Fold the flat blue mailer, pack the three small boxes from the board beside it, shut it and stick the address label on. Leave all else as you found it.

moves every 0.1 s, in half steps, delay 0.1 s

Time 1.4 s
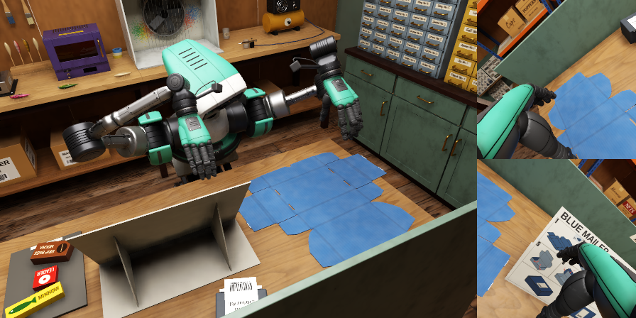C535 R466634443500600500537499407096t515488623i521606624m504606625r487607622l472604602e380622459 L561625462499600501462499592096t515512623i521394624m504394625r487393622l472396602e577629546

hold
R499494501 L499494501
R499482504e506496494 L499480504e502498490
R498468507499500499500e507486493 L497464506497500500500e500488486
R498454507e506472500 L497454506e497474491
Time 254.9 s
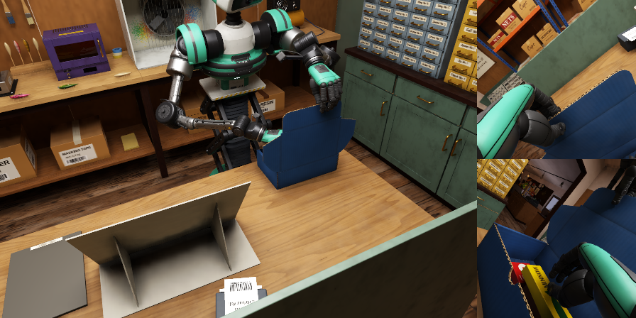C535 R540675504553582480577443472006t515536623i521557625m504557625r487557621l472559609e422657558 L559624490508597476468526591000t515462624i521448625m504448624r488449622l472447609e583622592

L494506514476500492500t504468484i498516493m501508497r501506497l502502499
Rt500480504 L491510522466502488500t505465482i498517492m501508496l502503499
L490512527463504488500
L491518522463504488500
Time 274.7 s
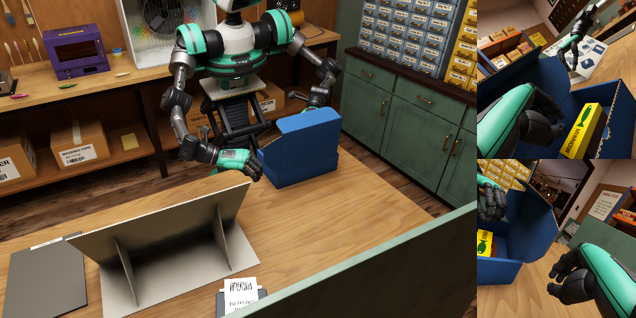C535 R501662462551586506585451480006t515536625i521557625m504557625r487557621l472559609e434634541 L545671509475584452537554575006t515463624i521443626m504443626r487442622l473440610e597651628

L502540490
L500524497
L500510500
Lt500502501
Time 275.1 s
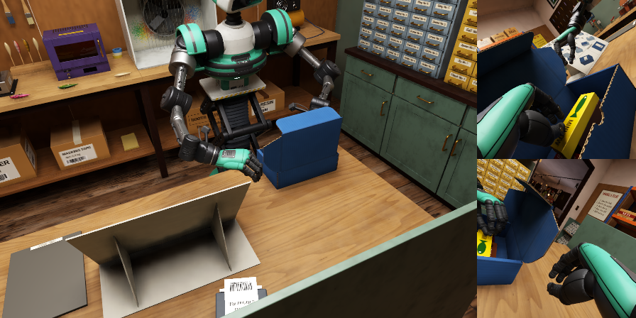C535 R501661462551586506585451480006t515536625i521557625m504557625r487557621l472559609e434634541 L546677507475583450537556574004t515462624i521443626m504443626r487442622l473440610e595652627

hold
L500502500t500504502
Lt500505502
Lt500506502
hold
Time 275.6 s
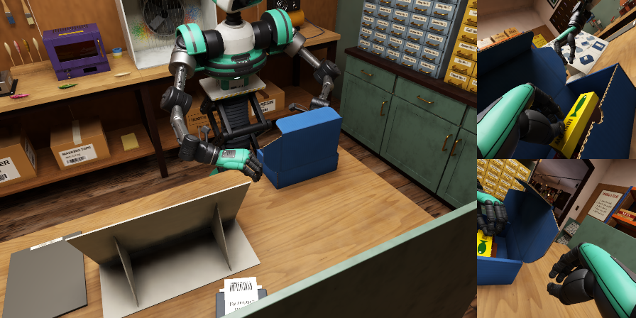C535 R501661462551586506585451480006t515536625i521557625m504557625r487557621l472559609e434634540 L546677507475583450537556574002t515460624i521443626m504443626r487442622l473440610e595652627

Lt500507502
hold
Lt500508502
L499510501
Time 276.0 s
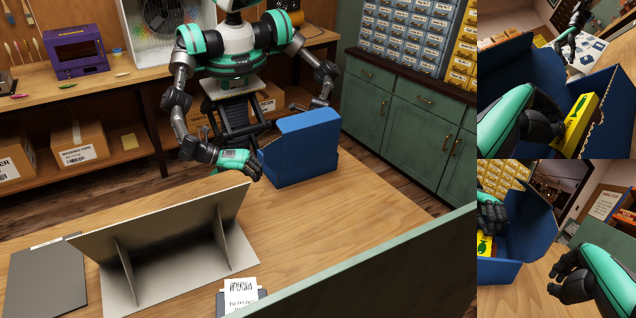C535 R501661462551586506585451480006t515536625i521557625m504557625r487557621l472559609e434634540 L546677507475583450537556574003t515461624i521443626m504443626r487442622l473440610e595652627

L499512501t500509501
L500514503
L500514500t500511502
hold
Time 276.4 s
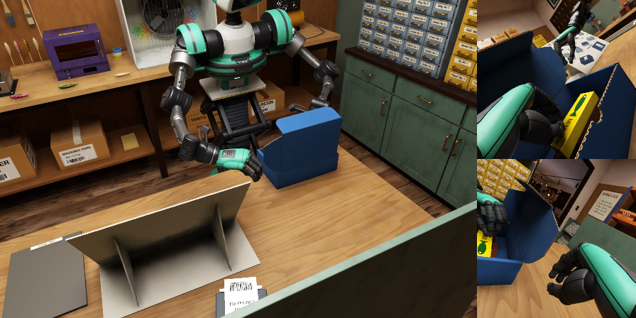C535 R501661462551586506585451480006t515536625i521557625m504557625r487557621l472559609e434634541 L546678507475583450537556574002t515459623i521443626m504443626r487442622l473440610e595652627

Lt500513503
Lt499514503
hold
L500514500t499515504
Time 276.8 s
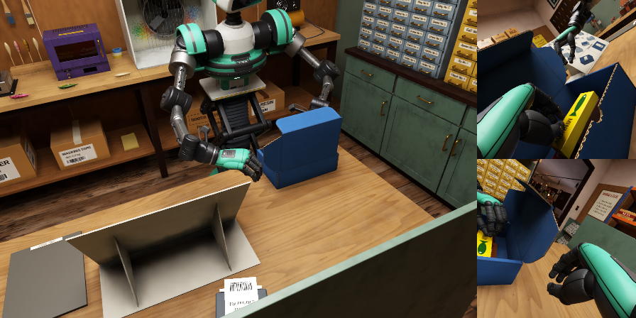C535 R501661462551586506585451480006t515536625i521557625m504557625r487557621l472559609e434634540 L546678507475583449537556574002t515460623i521443626m504443626r487442622l473440610e595652627

Lt499516504
L499516501t499516504
L499518501t499517504
Lt499518504
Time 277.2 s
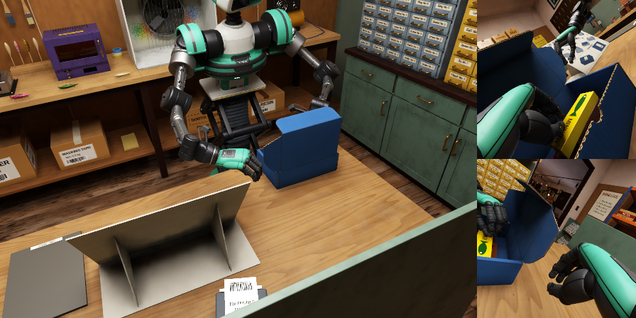C535 R501661462551586506585451480006t515536625i521557625m504557625r487557621l472559609e434634541 L546678507475582449537557574002t515460623i521443626m504443626r487442622l473440610e595652627

Lt500519504
R508500500501500499500
R530500505500500497500 L500518500t500520503
R548500509499500493500 Lt500521503
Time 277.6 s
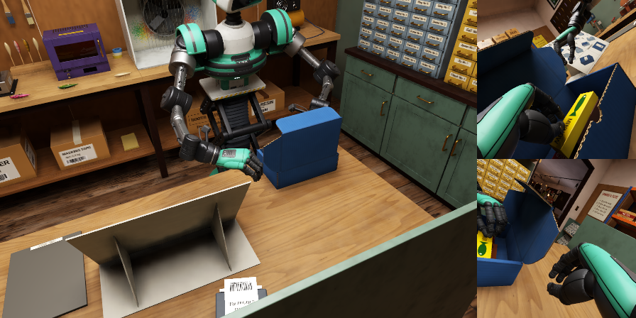C535 R502661462552585506584451480006t515536625i521557625m504557625r487557621l472559609e434634541 L546678507475582449537557574002t515460624i521443626m504443626r487442622l473440610e595652627

R555498511499500493500 Lt500521503
R546500514499502493500 Lt499522504
R528502523497508494500
R502502534499514496500 L499520501t499523504
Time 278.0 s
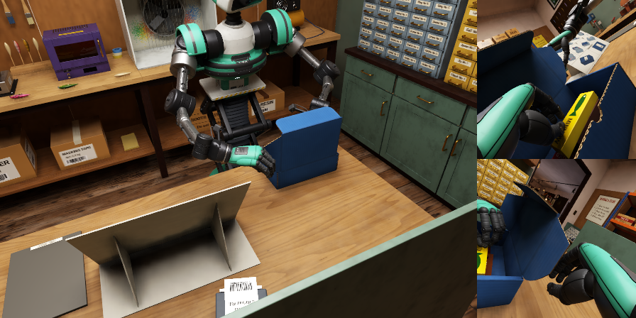C535 R513661466556583503581446479006t515536625i521557625m504557625r487557621l472559609e435640543 L546678507475582449537557574003t516461624i521443626m504443626r487442622l473440610e595652627

R482500542501520496500e414548544 Lt499523503
R477502548501524496500
R485508553501524496500 L501520501t499523503
R499510557501524496500 L501520501t499523503
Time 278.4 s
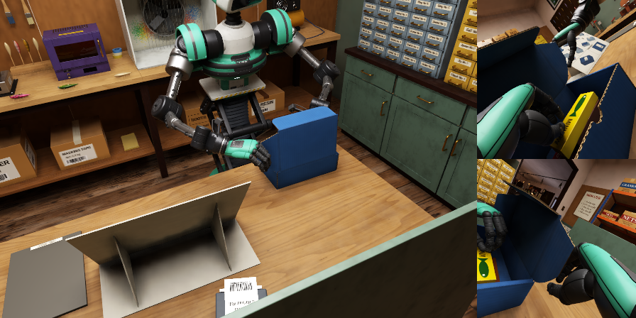C535 R509661476558582494575444465006t515536625i521558625m504557625r487557621l472559609e417649553 L545678507475582449537557574004t515462624i521443626m504443626r487442622l473440610e595652627

R515508555500528497500 Lt499523503
R527504551499530496500
R539498540497530497500i501500500
R548494529496530499500
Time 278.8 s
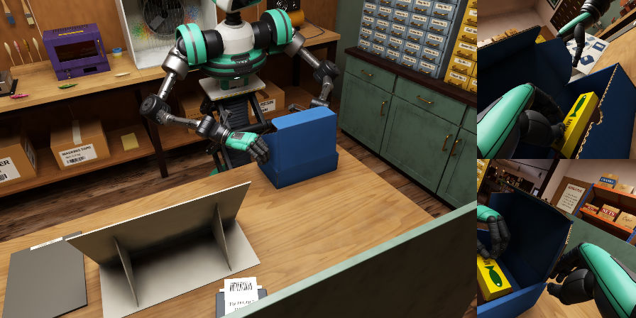C535 R512662484558580483566442452006t515536625i521556625m504557625r487557621l472559609e408650559 L545678507475582449537557574005t515462624i521443626m504443626r487442622l473440610e595652627

R551490518493532501500
R549490511490534501500
R544492502490538504500i500502501
R541496496490538507500i500503502
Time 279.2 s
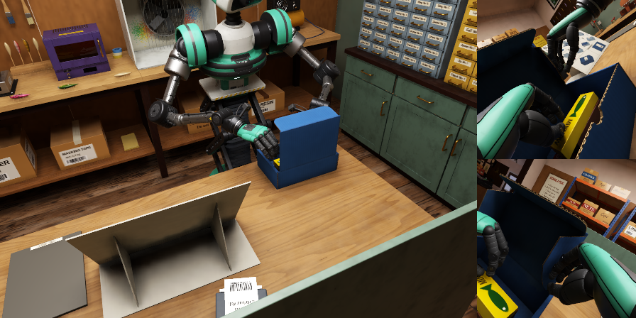C535 R520660488552579466554439442004t515536625i521554624m504557625r487557621l472559609e413658563 L545678507475582449537557574005t515462624i521443626m504443626r487442622l473440610e595652627

R541498491490538507500i500504502
R540502489490538507500
R537502489491534508500i501504501e589526526 Lt500522504
R533504485493530507500e568508510
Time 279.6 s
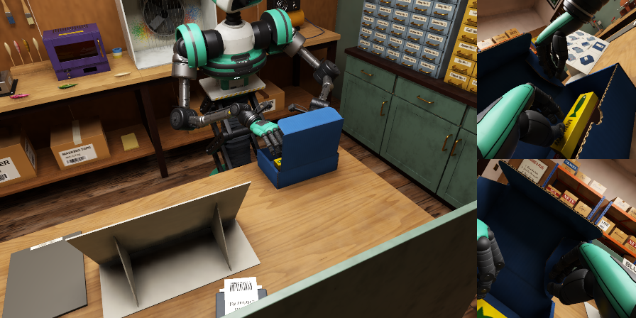C535 R528659486536577448538437433005t515536625i521556626m504557625r487557621l472559609e436671572 L546678507475582449537557574005t515462624i521443626m504443626r487442622l473440610e595652627

R526502481494522506500m500501501e545496492
R520502478499514504500e530492485
R512502483500506503500
Ri500502500
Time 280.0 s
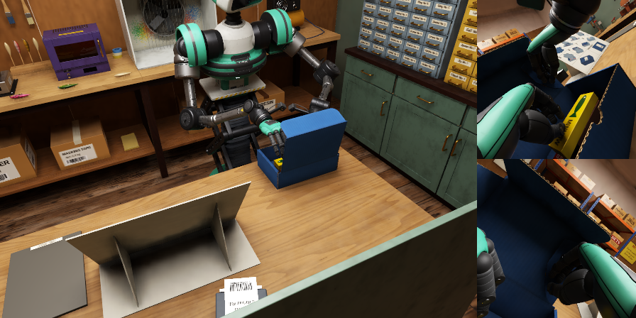C535 R531659483528577443532436430005t515536625i522558626m504556625r487557621l472559609e443670570 L546677507475582449537557574004t515462625i521443626m504443626r487442622l473440610e595652627

Lt501523502
Ri499502500m501502501
hold
Ri499501500
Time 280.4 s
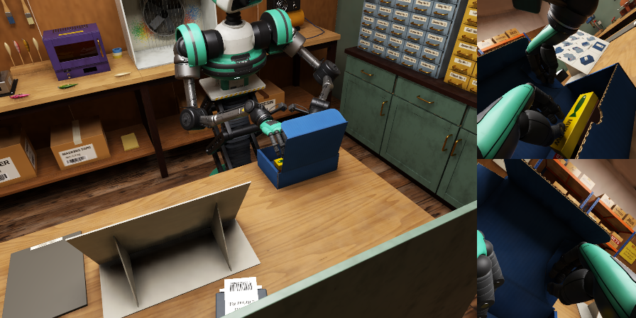C535 R531659483528577442532436430006t515536625i520558625m505556625r487557621l472559609e443670570 L546678507475582449537557574005t515462623i521443626m504443626r487442622l473440610e595652627

Rm500502501
hold
Ri501500500
hold
Ri501499500 Lt501522504
Ri500499500m499503501
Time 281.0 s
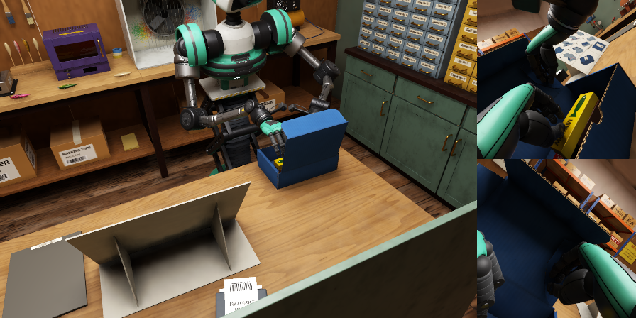C535 R531659483528577442532436430006t515536625i521558625m505556625r487557621l472559609e443670570 L546678507475582449537557574005t515463623i521443626m504443626r487442622l473440610e595652627

hold
Rm499503500
hold
hold
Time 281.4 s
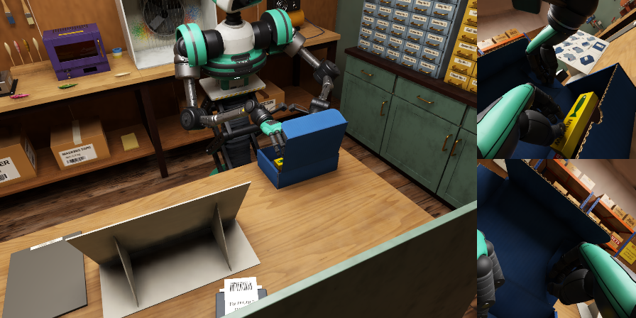C535 R531659483528577442532436430006t515536625i521557625m504556625r487557621l472559609e443670570 L546678507475582449537557574005t515462624i521443626m504443626r487442622l473440610e595652627

hold
hold
Rm500503502
hold
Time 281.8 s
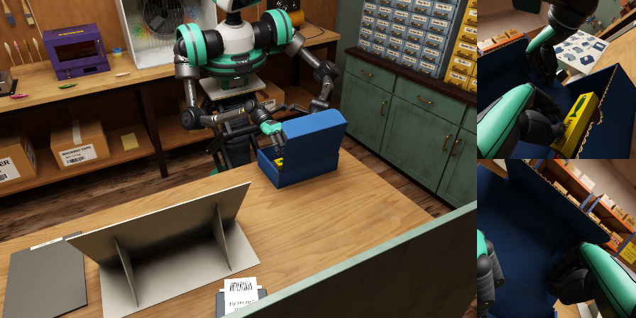C535 R531659483528577442532436430006t515536625i521557625m504557625r487557621l472559609e443670570 L546678507475582449537557574005t515462624i521443626m504443626r487442622l473440610e595652627

hold
hold
R486506505504488499500
R470508518507474496500
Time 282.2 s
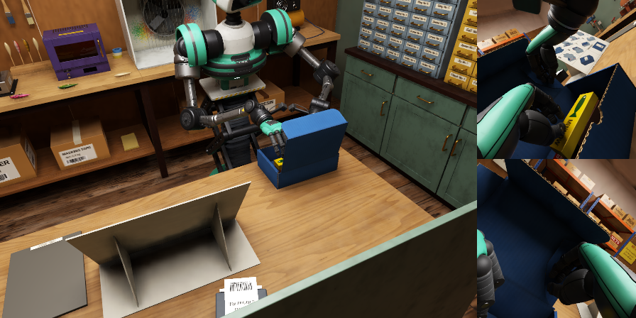C535 R531660483530577444534436431006t515536625i521557625m504558626r487557621l472559609e441670570 L546678507475582449537557574005t516462624i521443626m504443626r487442622l473440610e595652627

R460506525509470497500 Lt500522503
R461500529510472499500m500501500
R463496536514480503500m500499499
R461490540518486507500m500498499
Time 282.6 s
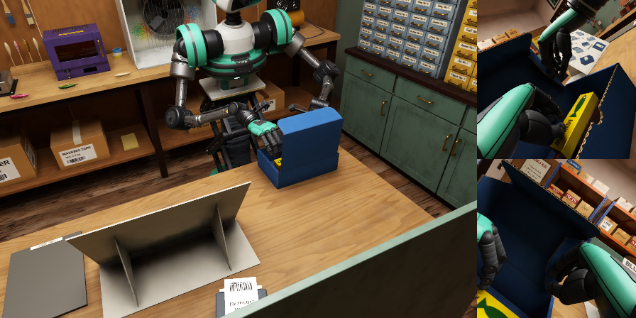C535 R523660490539580455546441434006t515536625i521557625m504559626r487557621l472559609e424667569 L546678507475582449537557574005t516462624i521443626m504443626r487442622l473440610e595652627

R458486543518486513500
R454484544517484517500 Lt499522503
R448482544512482521500
R448482541508482523500e439452483
